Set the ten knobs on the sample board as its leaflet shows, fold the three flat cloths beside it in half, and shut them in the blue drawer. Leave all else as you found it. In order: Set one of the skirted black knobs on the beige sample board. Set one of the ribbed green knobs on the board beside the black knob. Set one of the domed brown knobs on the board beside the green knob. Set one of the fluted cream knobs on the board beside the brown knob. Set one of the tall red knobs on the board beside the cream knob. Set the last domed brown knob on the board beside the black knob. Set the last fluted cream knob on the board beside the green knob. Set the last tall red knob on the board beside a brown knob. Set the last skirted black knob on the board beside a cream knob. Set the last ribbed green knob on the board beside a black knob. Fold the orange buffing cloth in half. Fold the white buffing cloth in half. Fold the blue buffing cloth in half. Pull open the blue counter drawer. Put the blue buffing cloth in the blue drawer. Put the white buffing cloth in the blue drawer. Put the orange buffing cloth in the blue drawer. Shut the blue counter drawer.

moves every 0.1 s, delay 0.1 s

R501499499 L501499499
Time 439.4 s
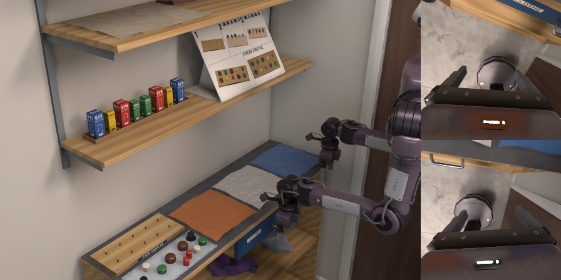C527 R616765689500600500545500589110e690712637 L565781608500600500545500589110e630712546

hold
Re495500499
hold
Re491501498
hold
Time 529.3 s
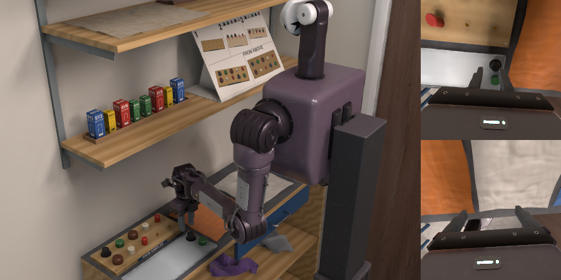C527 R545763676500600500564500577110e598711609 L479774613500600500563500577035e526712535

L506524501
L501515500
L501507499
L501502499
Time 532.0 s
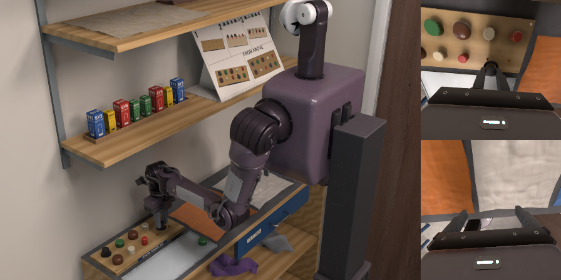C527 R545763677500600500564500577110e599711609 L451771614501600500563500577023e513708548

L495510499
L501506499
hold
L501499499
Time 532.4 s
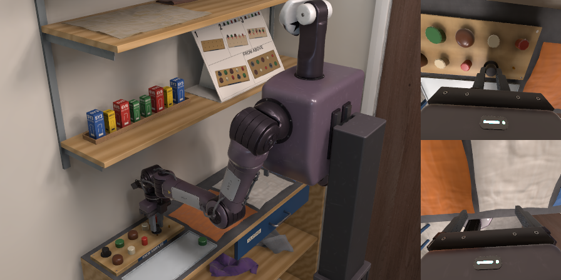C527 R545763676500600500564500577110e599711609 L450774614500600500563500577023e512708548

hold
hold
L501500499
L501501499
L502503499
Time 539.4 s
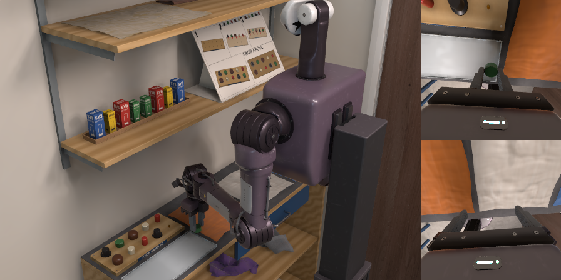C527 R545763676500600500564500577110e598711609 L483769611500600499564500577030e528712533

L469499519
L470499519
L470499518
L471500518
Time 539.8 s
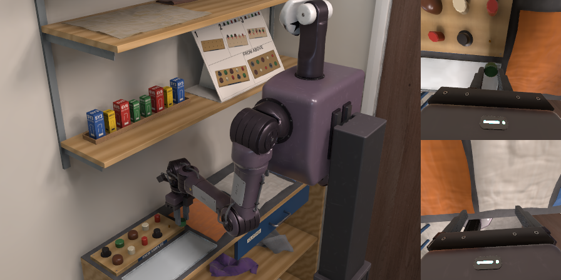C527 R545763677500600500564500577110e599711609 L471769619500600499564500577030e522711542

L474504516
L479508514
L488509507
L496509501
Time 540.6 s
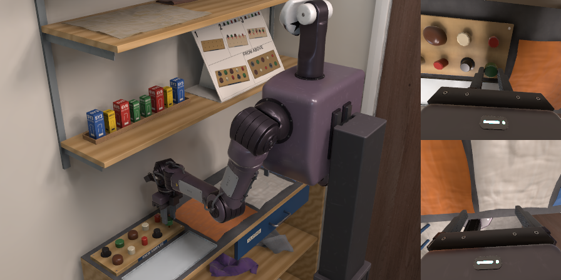C527 R545763676500600500564500577110e599711608 L460774626500600500564500577030e512706553

L500501499
L501502499
L501503499
L501505498
L501505498
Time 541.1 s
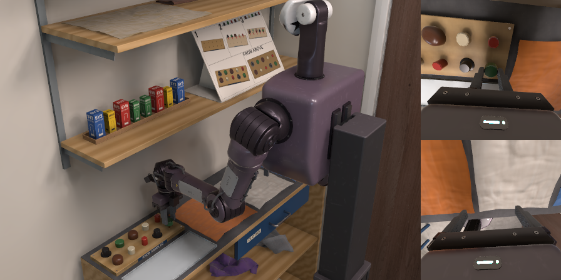C527 R545763677500600500564500577110e599711609 L460776626500600500564500577030e512706553

L501505499
L501505499
L500506499
L500509499
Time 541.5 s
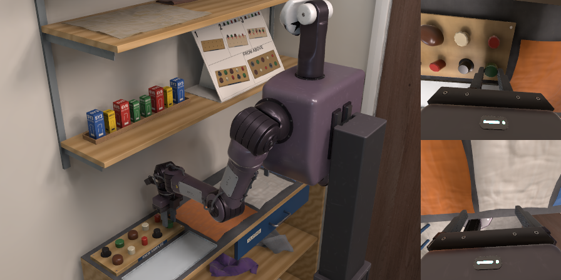C527 R545763676500600500564500577110e599711609 L460777626500600500564500577030e511706553

L500510499
L500509499
L500507499
hold
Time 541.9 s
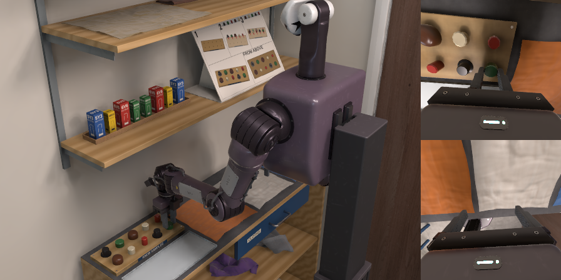C527 R545763676500600500564500577110e599711609 L460779626500600500564500577030e511706554

hold
L500506499
L500505499
L500502499
L500500499
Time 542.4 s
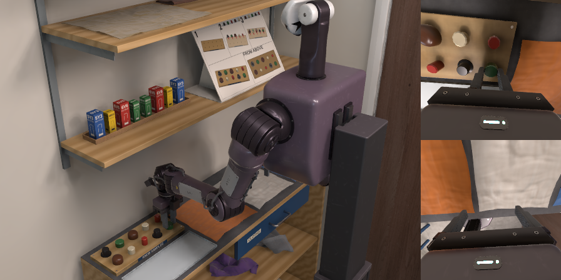C527 R545763676500600500564500577110e598711609 L460779626500600500564500577030e511706554

L500498499
L500497499
hold
hold
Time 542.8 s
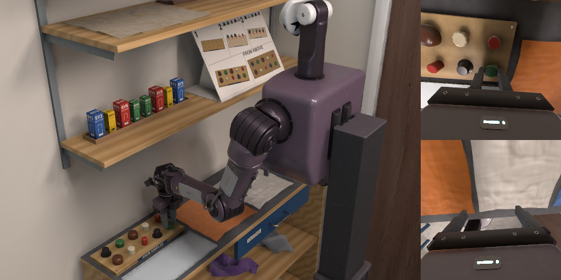C527 R545763677500600500564500577110e598711609 L460779626500600499564500577030e511706554

L500497500501500500513
hold
hold
hold
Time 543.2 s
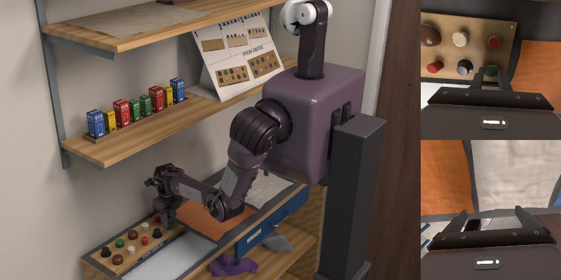C527 R545763676500600500564500577110e599711608 L460778626500600500564500577039e511706554

hold
hold
hold
L501500498
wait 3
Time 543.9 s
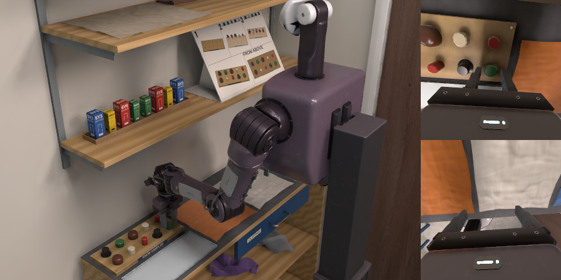C527 R545763677500600500564500577110e599711609 L460778626500600500564500577043e511706553

R498500499500502500500 L501493499
R494500500500505500500 L501486499
R489501501500509500500 L501478500500501500500
R484502501500513500500 L501473501500504500500
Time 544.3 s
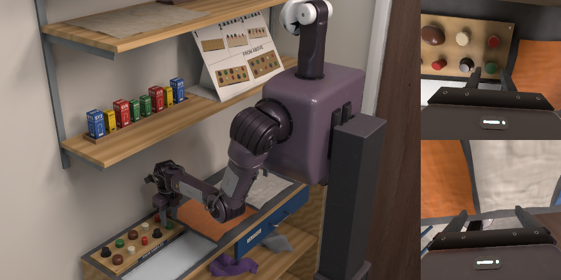C527 R542764677500600500570500572110e598711611 L460773626500600500564500577043e512707553

R483502501500515500500 L502481503500509500500
R482502501501515500500 L503493505500514500500
R482502501501514501500 L503499506500516500500
R483502501500514501500 L503500506500516500500
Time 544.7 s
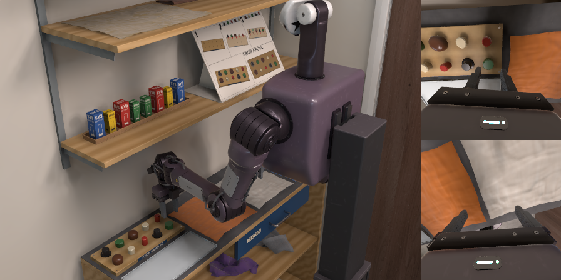C527 R534765678500600500584500554110e598712616 L461768629500600500578500563043e512706554

R483502501500515500500 L504500506500516500500
R484502502500515500500 L504500506500516500500
R485502503500514500500 L503500506500516500500
R485502503500514500500 L503500506500516500500
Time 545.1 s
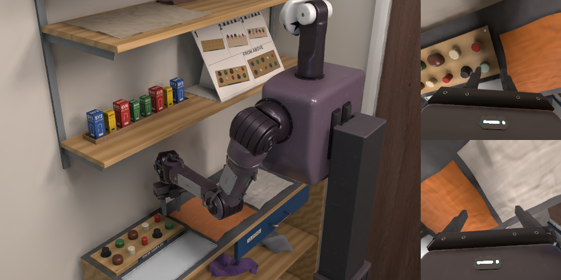C527 R528766679500600500593500536110e595712620 L462768632500600500589500545043e511705556

R485502503501515501500 L504500506501516500500
R486503504501515501500 L504500506501516500500
R487502504500514500500 L504500505500516500500
R486502503500514500500 L504499506500516500500
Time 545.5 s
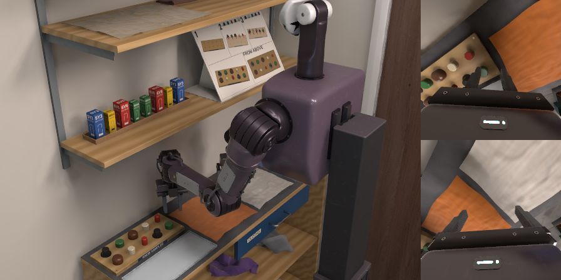C527 R521768681500600500599500514110e592711624 L463769635500600500598500521043e509704557

R486502503500515500500 L504500506500515500500
R486503503500515500500 L503500506500515500500
R486503503500514501500 L503500506500516500500
R486502503500514501500 L503499506501516500500
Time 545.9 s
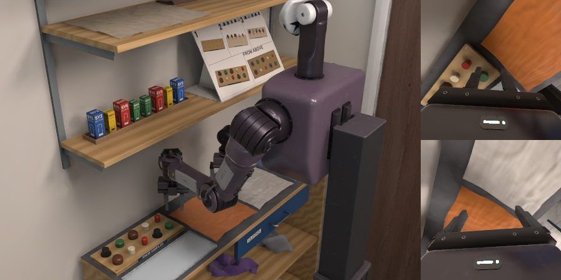C527 R514769683500600500600500491110e588710628 L465769638500600500600500497043e507702560

R486502503500515500500 L504500505501516500500
R486502504501515500500 L504500506500516500500
R486502504501514500500 L504499506500516500500
R486502504500514500489 L504500506500516500500
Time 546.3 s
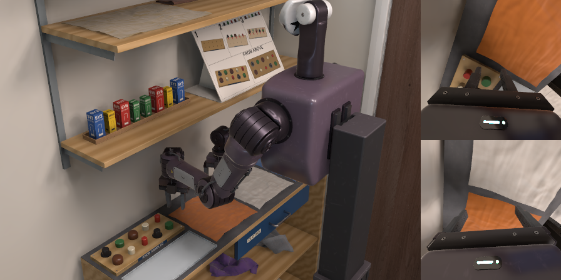C527 R507771685500600500594500466110e581708632 L466769641500600500595500469043e504700563

R487504503500515500500 L503502506500516500500
R487506503500515500460 L502505508500516500500
R487510504500514501460 L500512511500516500500
R488513504501513501460 L498519513501515500500
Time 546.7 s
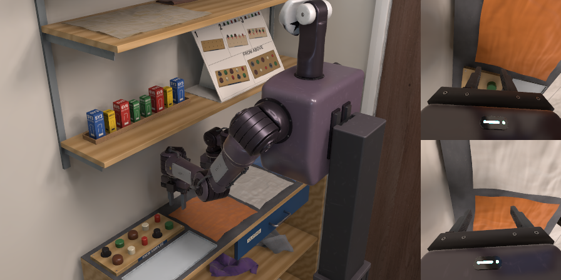C527 R501774686500600500585500448082e576706634 L467772645500600500586500448043e502697566

R492511503501510500470 L497517509501511500500
R496507502500507500500 L498510505500506500500
R499502500 L500503501500503501500
hold
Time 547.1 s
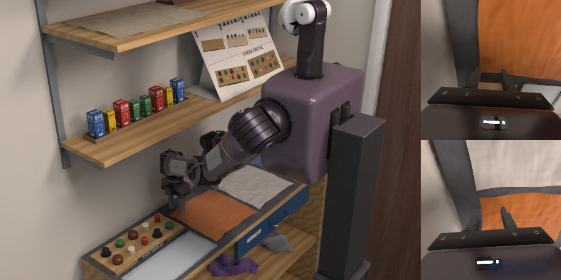C527 R498778688500600500577500436044e570703636 L465778649500600500577500436043e497690574

hold
L501499498
hold
hold
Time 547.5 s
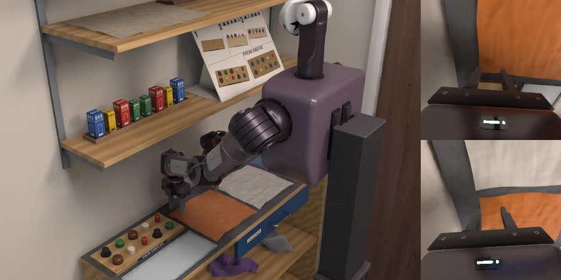C527 R498778688500600500577500436044e570703636 L465778649500600500577500436043e497690573

R500499499
L502497498
L502497497
hold
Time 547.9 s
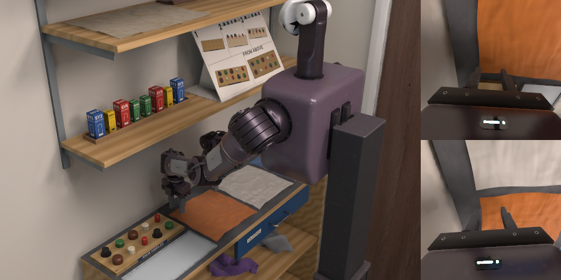C527 R498778688500600500577500436044e570703636 L466778649500600500577500436043e497690573

hold
hold
R501500499 L501500499
R501501499 L501501498
R501504499 L500503498
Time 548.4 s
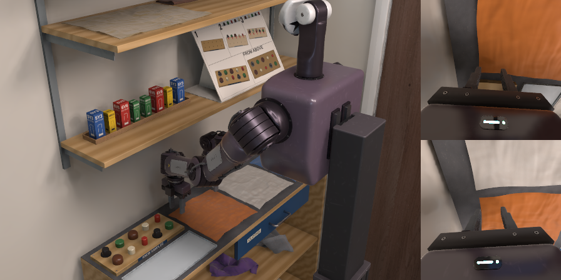C527 R498779688500600500577500436044e570703636 L466779649500600500577500436043e497690573

R501506500 L500505498
R501506500 L500505499
R501506499 L500506499
R501506499 L501506499
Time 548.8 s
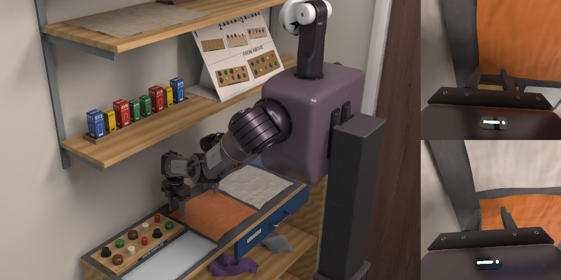C527 R498782688500600500577500437044e569702637 L465782649500600500577500436043e497688575

R501505499 L502505499
R502504499 L501503498
R501502499 L501501497
hold
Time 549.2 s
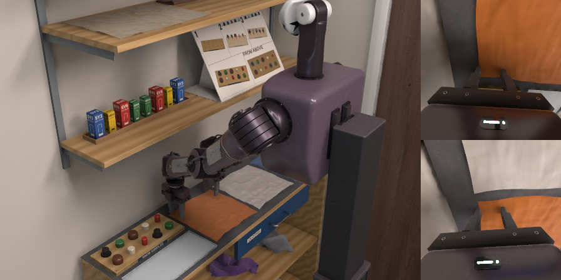C527 R498784688500600500577500437044e569702637 L465784649500600500577500436043e497686578

hold
R501499499
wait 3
L501498497
hold
hold
L502498497
R502500499 L502499497
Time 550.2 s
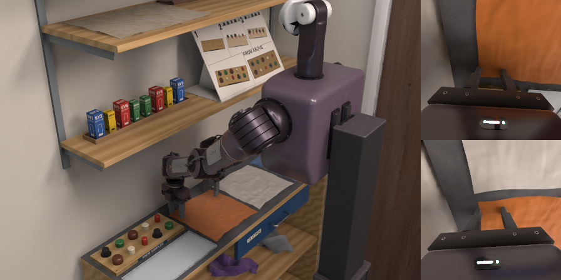C527 R498784688500600500577500437044e569702637 L465784649500600500577500436043e497686577

R502501498 L501500497
R502502498 L501500497
R502501498 L502500497
hold
